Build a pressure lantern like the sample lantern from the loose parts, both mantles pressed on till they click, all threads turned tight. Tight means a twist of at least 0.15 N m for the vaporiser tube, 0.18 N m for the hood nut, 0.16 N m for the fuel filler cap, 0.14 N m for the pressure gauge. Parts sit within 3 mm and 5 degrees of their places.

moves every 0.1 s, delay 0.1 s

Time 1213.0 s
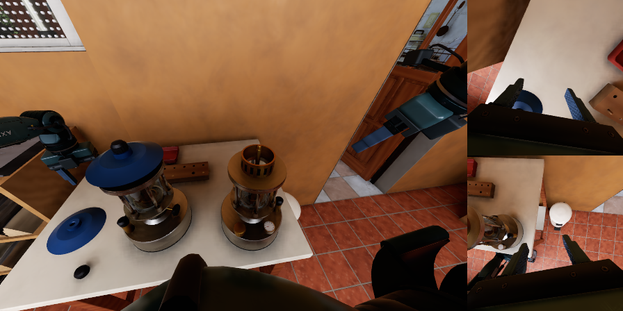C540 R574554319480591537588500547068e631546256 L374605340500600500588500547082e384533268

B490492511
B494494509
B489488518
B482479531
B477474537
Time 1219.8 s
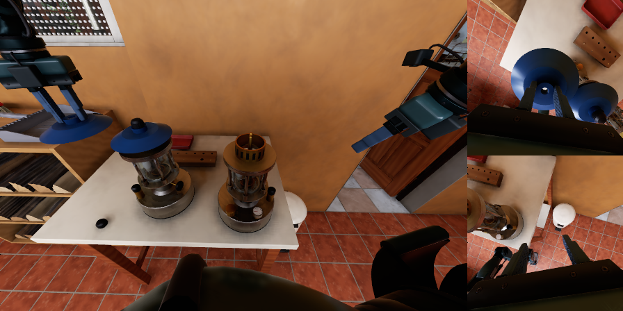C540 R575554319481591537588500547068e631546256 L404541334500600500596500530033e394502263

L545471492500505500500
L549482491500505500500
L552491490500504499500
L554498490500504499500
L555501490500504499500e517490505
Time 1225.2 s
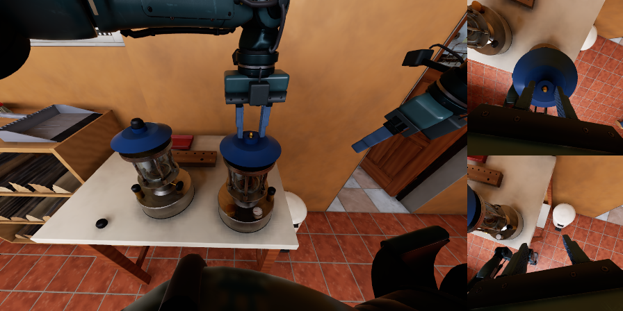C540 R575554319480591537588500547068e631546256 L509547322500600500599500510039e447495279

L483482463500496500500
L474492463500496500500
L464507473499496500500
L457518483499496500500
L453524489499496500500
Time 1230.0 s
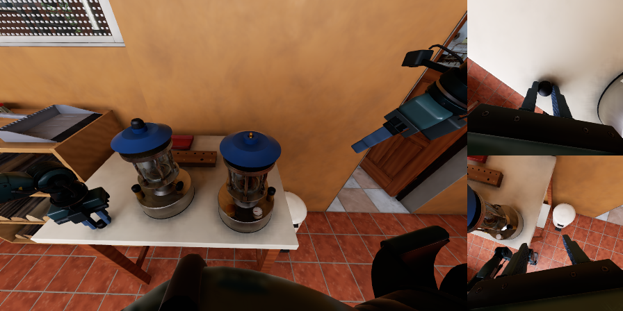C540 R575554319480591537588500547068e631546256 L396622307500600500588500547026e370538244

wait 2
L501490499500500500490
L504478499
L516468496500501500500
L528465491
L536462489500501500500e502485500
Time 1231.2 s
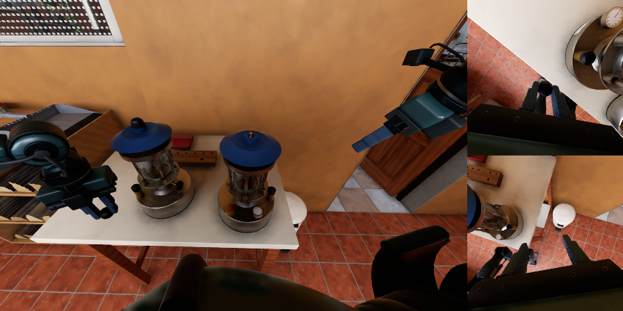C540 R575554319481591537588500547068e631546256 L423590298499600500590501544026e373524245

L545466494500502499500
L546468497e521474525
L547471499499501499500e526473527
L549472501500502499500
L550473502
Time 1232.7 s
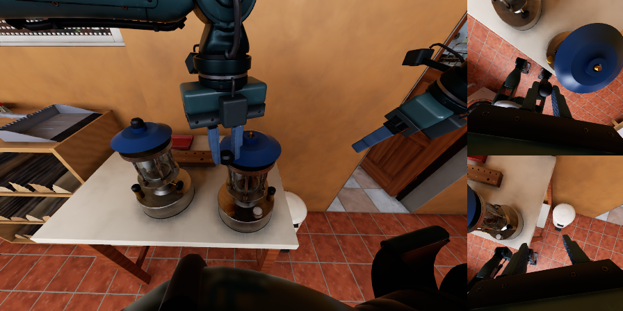C540 R575554319481591537588500547068e631546256 L501547303499600499593501537026e431495278

L532490533501501500500
L520496532501502500500
L511499525
L504501514
hold
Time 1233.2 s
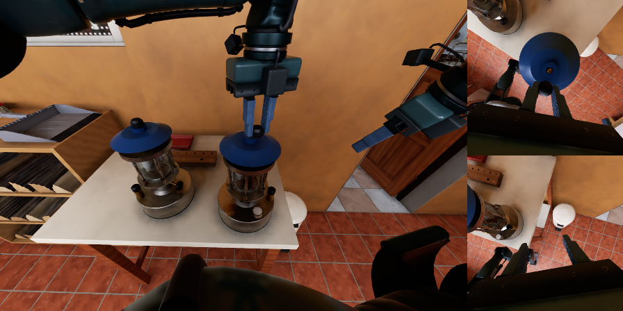C540 R575554319481591537588500547068e631546256 L511544317500600499594501535026e447498282

hold
hold
hold
L497501509
L494502516501500500500
L494505515
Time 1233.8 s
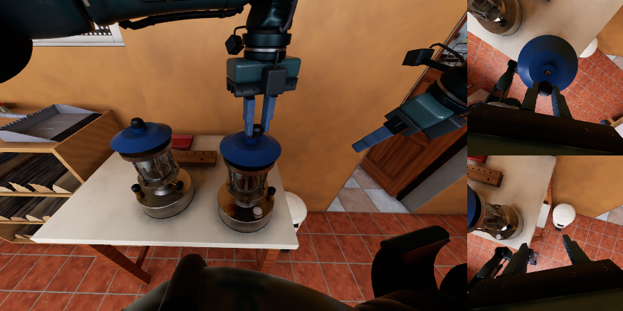C540 R575554319480591537588500547068e631546256 L510544319500600500594500535026e447499283

L496507510
L498507505
L499507501
L500505500
hold
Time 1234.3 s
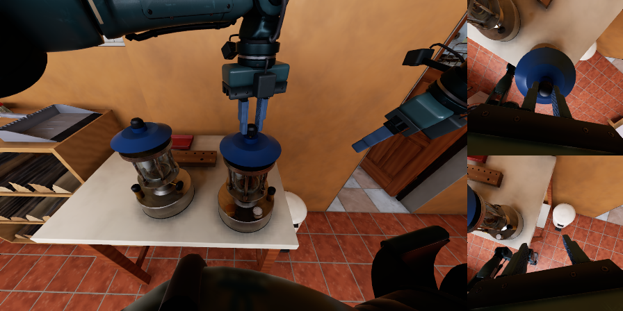C540 R575554319480591537588500547068e631546256 L509547323500600500594500535026e446501284

L499501500500500500500
hold
hold
L500501500500522500500
L500501500500544500500
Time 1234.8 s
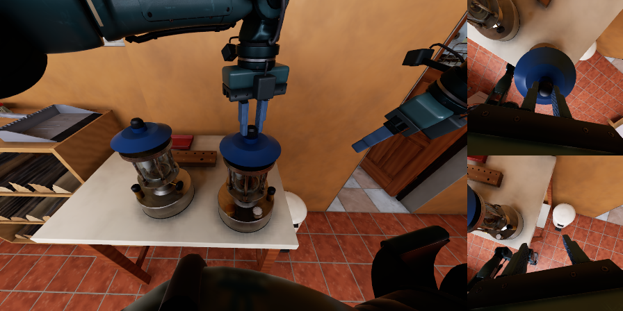C540 R575554319480591537588500547068e631546256 L509547323500600500597500524026e446502284

L500501500500553499500
L500501500500553499500
L500501500500553499500
L500501500500554499500
L500501500500554499500
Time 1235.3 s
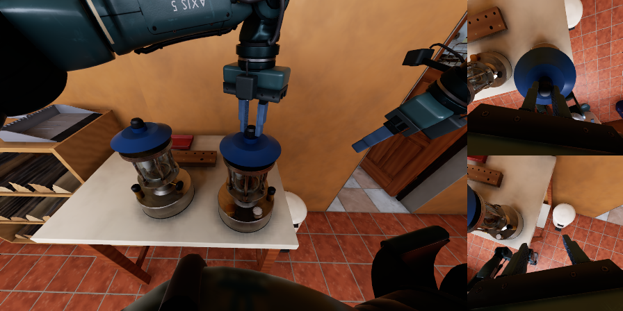C540 R575554319480591537588500547068e631546256 L509547323500600500574500433026e445507287

L500502499500550499500
L500501499500532500500
hold
hold
hold
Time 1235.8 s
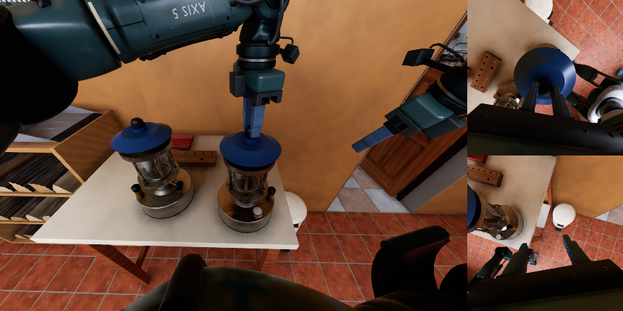C540 R575554319480591537588500547068e631546256 L509547323500600500535500406026e445509288

L500499500
L500497500
L500496500
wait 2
L500498500500522500500
L500500500500543499500
L500500500500552499500
L500500500500552500500e501499500
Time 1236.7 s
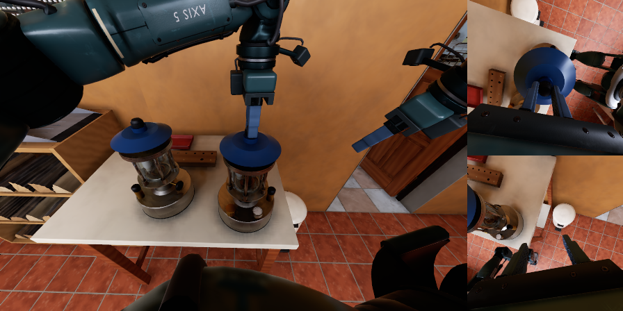C540 R575554319480591537588500547068e631546256 L509547323500600500486500401026e445511289

L500500500500552500500e501495498
L500500500500553500500
L500500500500553500500
L500500500500553499500e500498499
L500500500500552499500
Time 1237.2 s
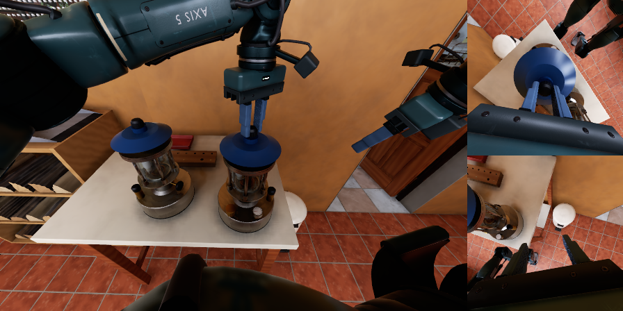C540 R575554319480591537588500547068e631546256 L509548323500600499410499456026e446511289

L500500500501553500500
L500500500501552499500e499498500
L500500500500553499500
L500500500500553499500e500501501
L500500500500549499500
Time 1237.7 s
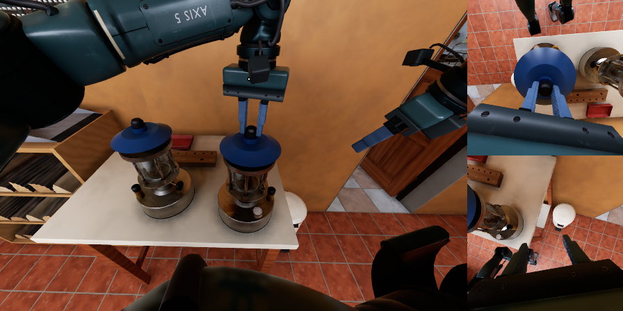C540 R575554319480591537588500547068e631546256 L509548323499600500409499541026e446511289

L500500500500530499500
L500500500500511499500
hold
hold
L500500500500500500510
hold
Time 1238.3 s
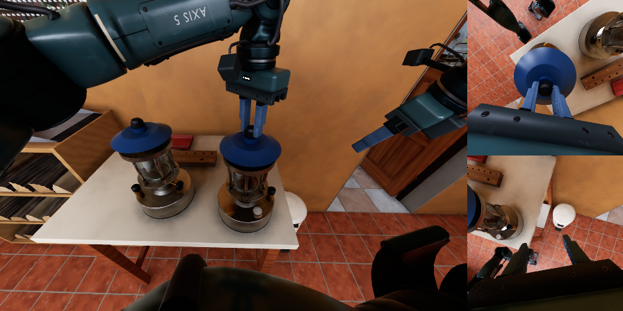C540 R575554319480591537588500547068e631546256 L509548323500600500430500571026e445512289

hold
hold
L500500500500488500500
L500499500499467500500
L500498500499451500500
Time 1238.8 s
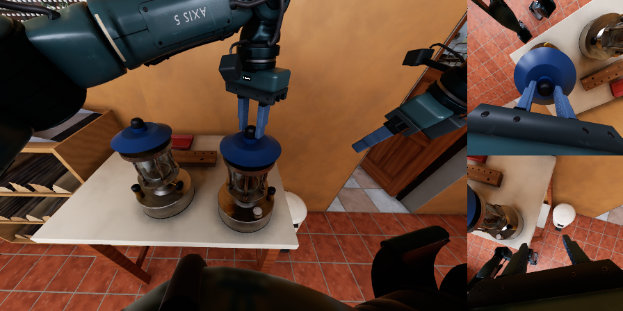C540 R575554319480591537588500547068e631546256 L509548323500600500421499561036e446511289

L501499500500446500500
L500500500500445501500
L500500500500446500500e500490496
L500500500500446500500
L500499500500446500500
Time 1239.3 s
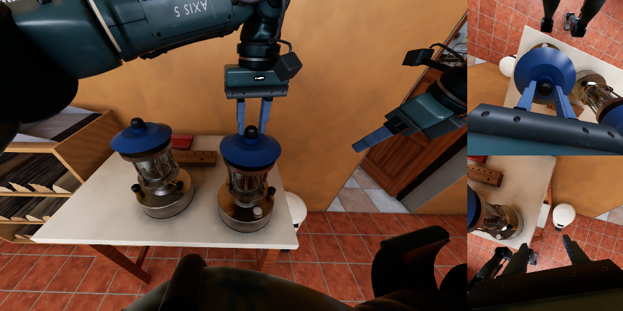C540 R575554319480591537588500547068e631546256 L509547323500600500403499477036e446508287

L500500500500445500500
L500500500500445500500
L500500500500445500500e501489494
L500499501500445500500
L500499500500445500500
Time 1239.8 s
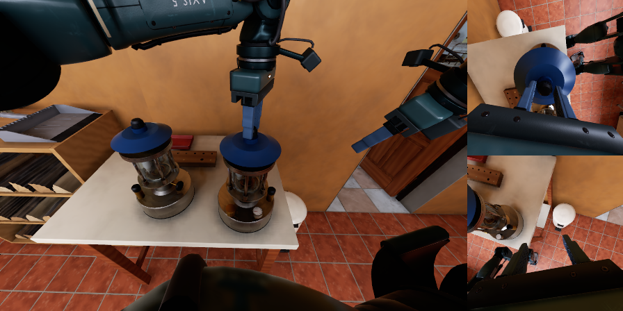C540 R575554319480591537588500547068e631546256 L509548323500600500478500403036e446502284

L500500500500445500500
L500500500500446500500
L500500500500446500500e504488491
L500500500500446500500
L500500500500445500500
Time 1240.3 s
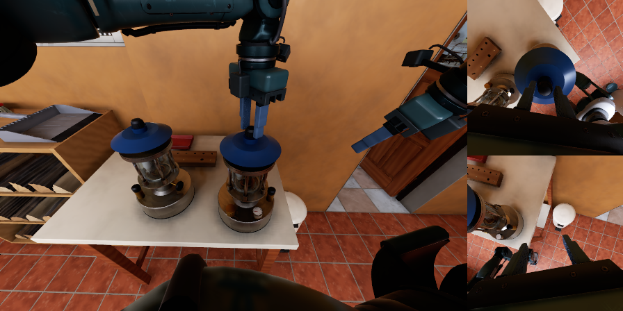C540 R575554319480591537588500547068e631546256 L509547323500600500571500430036e448496280

L500500500500445500500
L500500500500446500500
L500500500500446500500e508488490
L500499500500446500500
L500499500500446500500
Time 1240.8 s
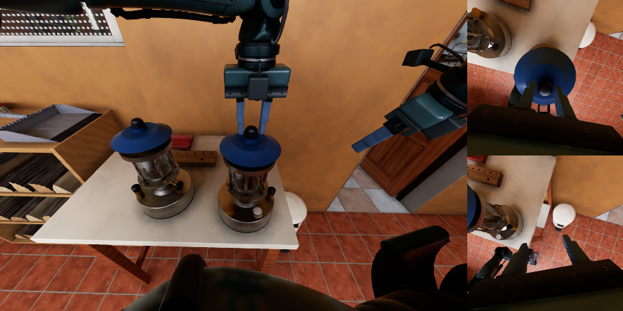C540 R575554319480591537588500547068e631546256 L509548323500600500597500523036e451491276

L500500500500446500500
L500500500500446500500
L500500500500445500500e506496494
L500500500500446500500e502499498
L500500500500445500500
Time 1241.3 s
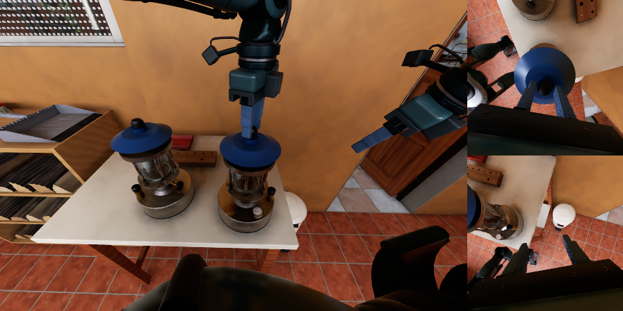C540 R575554319480591537588500547068e631546256 L509547323500600500532500595036e455488272

L500500500500445500500
L500500500500446500500
L500500501500458500500
L500499501500479500500
L500500500
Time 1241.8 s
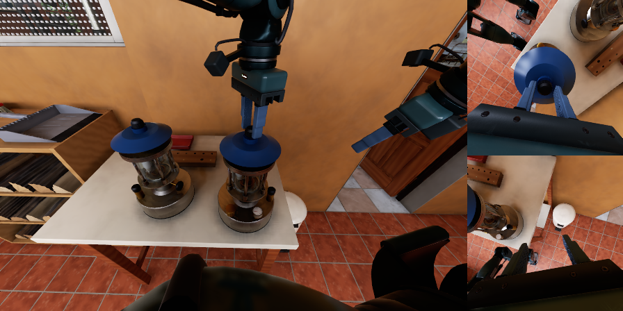C540 R575554319480591537588500547068e631546256 L509547323499600500447499585036e459486269

hold
hold
L500500500500500500479
hold
hold
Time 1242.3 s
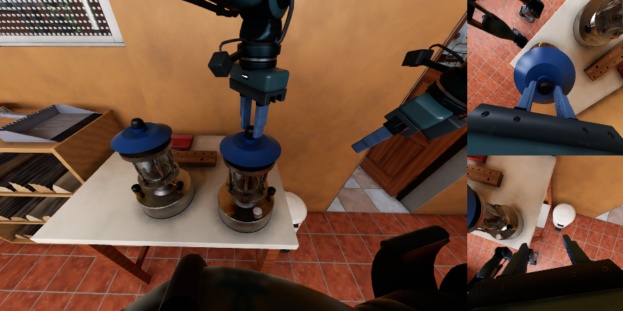C540 R575554319480591537588500547068e631546256 L509547323499600500446500584027e459486268

hold
hold
hold
L499500501500512500500
L500500501500534500500
L500500501500549500500
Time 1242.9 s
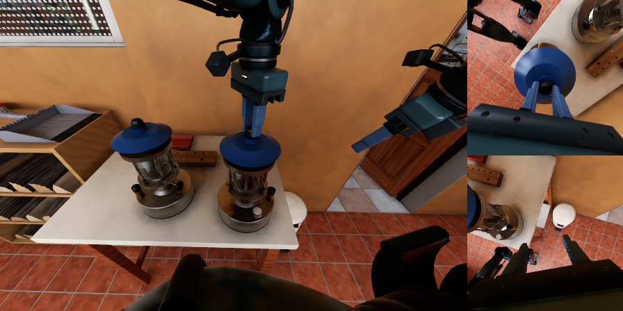C540 R575554319480591537588500547068e631546256 L509547323499600500466500594025e458487270

L499500501500554500500
L499500501500555500500
L499500501500554500500
L500500501500554499500
L500500501500554499500
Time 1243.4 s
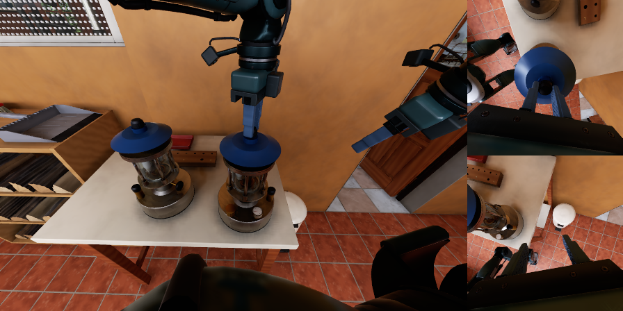C540 R575554319480591537588500547068e631546256 L509547323500600500561500579025e452491276

L500500501500555500500
L500500501501555500500
L500500501501555499500
L500500501500554499500
L500500501500554500500
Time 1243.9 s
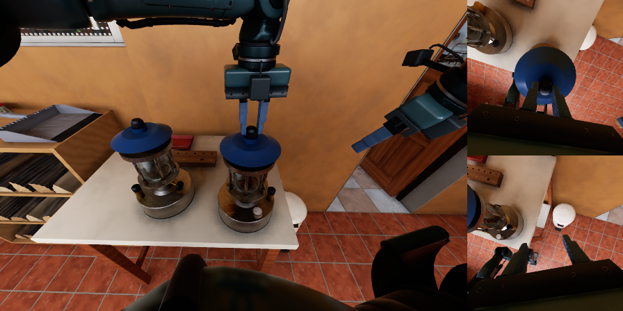C540 R575554319480591537588500547068e631546256 L509547323500600500599500490025e448497281

L500500501501555499500
L500501501500555499500e496508505
L500501500500555500500
L500501500500555500500
L500501500500554499500
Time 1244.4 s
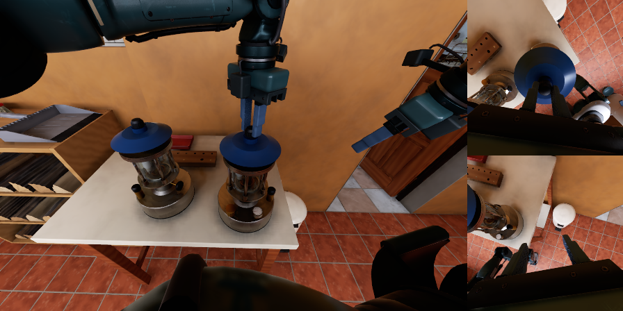C540 R575554319480591537588500547068e631546256 L509547323500600500544500410025e446502284

L500501500500554499500
L500501500500555500500
L500501500500555500500
L500501500500555500500
L500501500500555500500
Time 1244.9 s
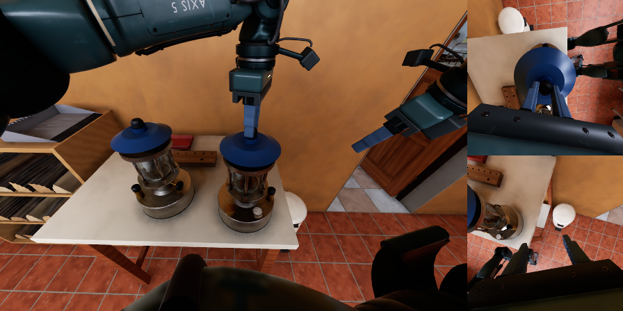C540 R575554319480591537588500547068e631546256 L509547323500600500447500415025e445508287

L500501500500554500500
L500501500500555500500
L500501500500555500500
L500501500500554499500e500500500
L500501500500554499500e499495498
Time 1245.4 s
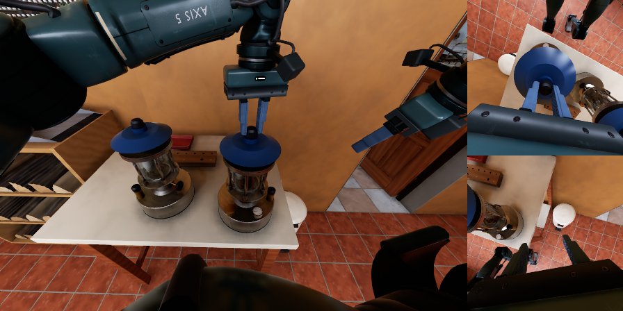C540 R575554319480591537588500547068e631546256 L509547323500600500400500500025e446511289

L500501500500555500500
L500501500500555500500
L500501500500543499500
L500501500500522500500
hold
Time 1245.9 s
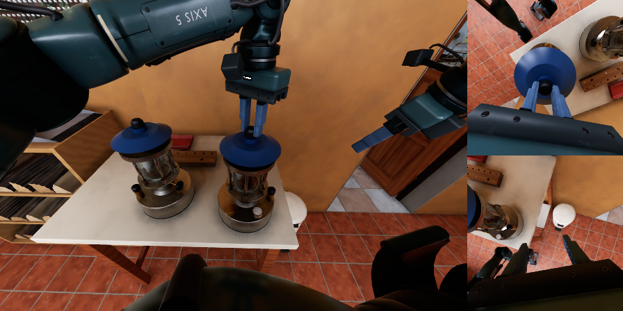C540 R575554319480591537588500547068e631546256 L509547323499600500430500571025e446512289

hold
L500501500500499500511
hold
hold
hold
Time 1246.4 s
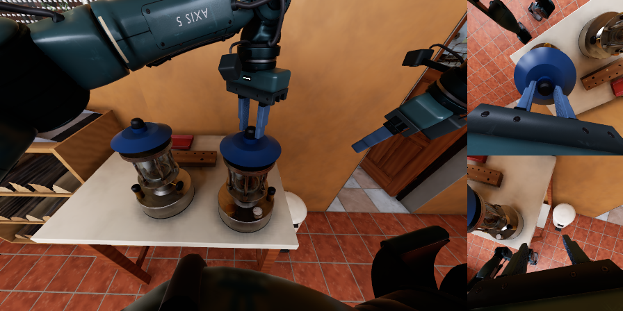C540 R575554319480591537588500547068e631546256 L509548323499600500430500571036e446512289

L500500500500496500500
L500500500500478500500
L500500500500458500500
L500500500500448500500
L500500499500445500500e499490496
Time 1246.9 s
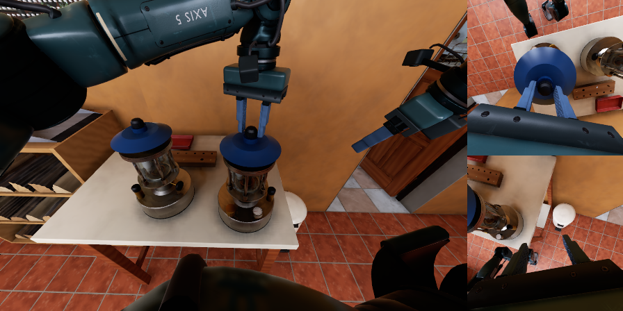C540 R575554319480591537588500547068e631546256 L509548323500600500404500527036e446511289

L500500500500445500500
L500499500500445500500
L500500500500445500500
L500500500500445500500
L500500500500446500500e501490494
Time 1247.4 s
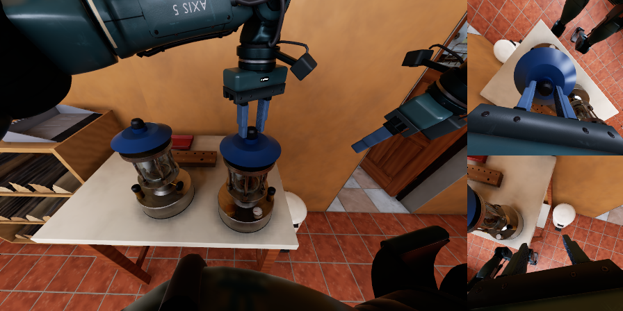C540 R575554319480591537588500547068e631546256 L509548323500600500426500433036e446506287

L500499500500445500500
L500499500500445500500
L500500500500445500500
L500501500499446500500
L500500500500446500500e503488493
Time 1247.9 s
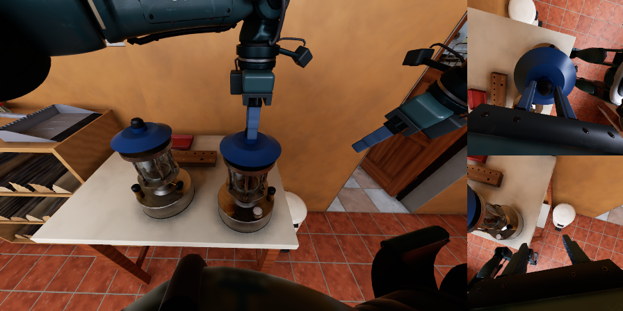C540 R575554319480591537588500547068e631546256 L509548323500600500518499402036e447501284

L500500500500445500500
L500499500500446500500
L500500501500446500500
L500500501500446500500
L500500500500445500500e507488490
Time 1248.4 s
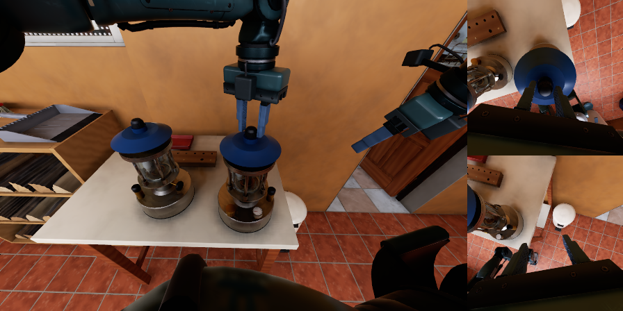C540 R575554319480591537588500547068e631546256 L509548323500600500593500463036e448496280

L500500500500445500500
L500500500500445500500
L500500500500446500500
L500500500500446500500
L500500500500445500500e511489488
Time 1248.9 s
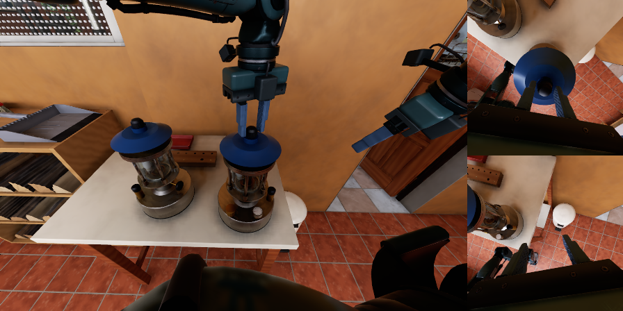C540 R575554319480591537588500547068e631546256 L509548323500600501581500559036e452490275

L500500500500445500500e508493492
L500499500500446500500e504497496
L500500500500446500500e502499499
L500500500500446500500
L500500500500445500500
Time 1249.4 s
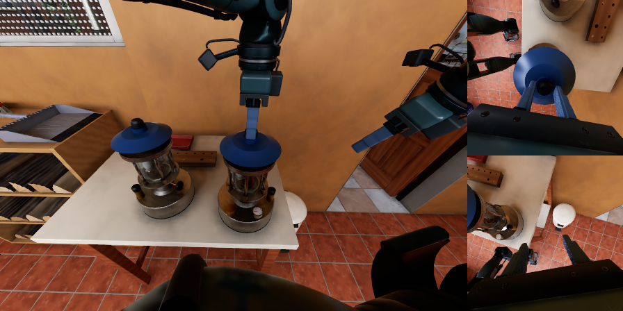C540 R575554319480591537588500547068e631546256 L509548323499600501492499600036e456488271

L500499500500449499500
L500500500500468499500
L499500500500488500500
hold
L500500500
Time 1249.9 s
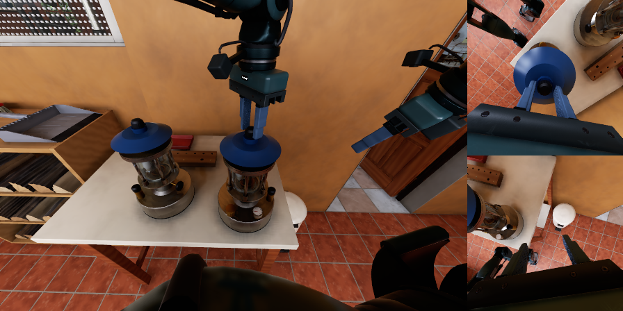C540 R575554319480591537588500547068e631546256 L509548323500600501446499584036e459486269

L500500500500501500479
hold
L500500500
hold
L500500501500503500500
L500500501500522500500
